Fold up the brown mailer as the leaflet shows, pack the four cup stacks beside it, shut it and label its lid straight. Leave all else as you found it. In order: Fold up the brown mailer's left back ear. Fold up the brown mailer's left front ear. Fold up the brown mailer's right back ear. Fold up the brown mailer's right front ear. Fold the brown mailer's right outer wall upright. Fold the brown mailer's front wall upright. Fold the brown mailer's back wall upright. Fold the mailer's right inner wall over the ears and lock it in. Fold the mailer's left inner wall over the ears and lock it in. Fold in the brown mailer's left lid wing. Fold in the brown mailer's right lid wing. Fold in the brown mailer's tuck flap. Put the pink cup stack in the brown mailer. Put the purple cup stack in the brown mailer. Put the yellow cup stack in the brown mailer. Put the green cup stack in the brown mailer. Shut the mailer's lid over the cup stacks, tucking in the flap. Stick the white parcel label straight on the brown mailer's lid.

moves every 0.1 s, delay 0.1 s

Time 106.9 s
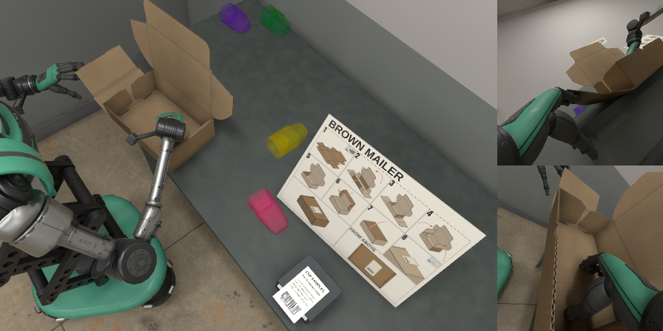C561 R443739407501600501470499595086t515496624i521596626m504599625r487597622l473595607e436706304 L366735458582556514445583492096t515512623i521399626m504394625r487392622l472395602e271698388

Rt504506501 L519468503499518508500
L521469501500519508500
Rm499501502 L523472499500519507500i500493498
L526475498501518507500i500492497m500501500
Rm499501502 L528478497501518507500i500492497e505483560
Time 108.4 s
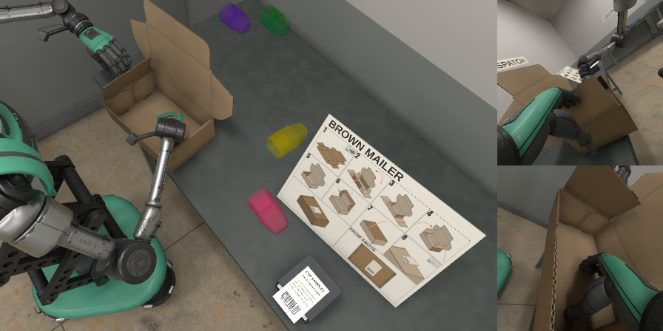C561 R443739407501600502470499595086t515496625i521596626m504598626r487597622l473596607e436706304 L403709446535589469434546559081t515501625i521406626m504404626r487403622l472402605e289679461

Rt501507501i500498500m500499500 L520518483513500515500t501482502i499506502m500502500r500503500l500503502
Rt500511501i500495500m500498500 L516520487513500514500t501468499i499515501m500507500
Rt500514502i500494501m500497501 L510514493509500509500t502464494i499519499m500511499
Rm500496501 L504507499504500504500t501475493i500516499
Rt501510501i500498501 Lt499514498i501503498m500508500r500512500l500507502
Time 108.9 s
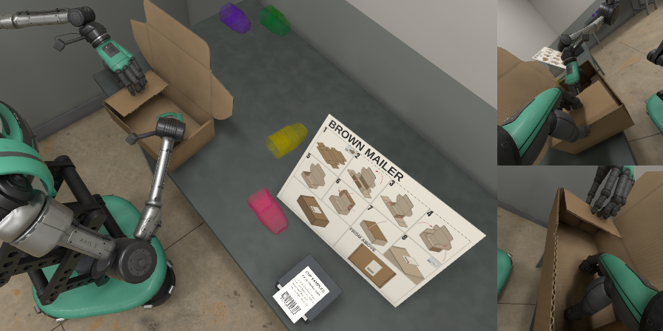C561 R443739407501600501470499595085t515496625i521594626m504598625r487597622l473596607e436706304 L409717440514598487427519566040t516472625i520420627m504414625r487407622l472406608e304683466

Rm500497501 Lt499526499i501493498m500499500r500506500l500505502
Rt501510501i500498500 Lt499537498i501484498m500492500r500499500l500499500
L503502499501500500500t499509500i500495499m500502500r500504500l500503500
Rt501508501i500498500 L505509496506501500500t500499500i500498500m500499500r500501500l500500499
Rt501507501i500499500 L508516493511502500500t500496501i500505501m500502501r500502500l500502500
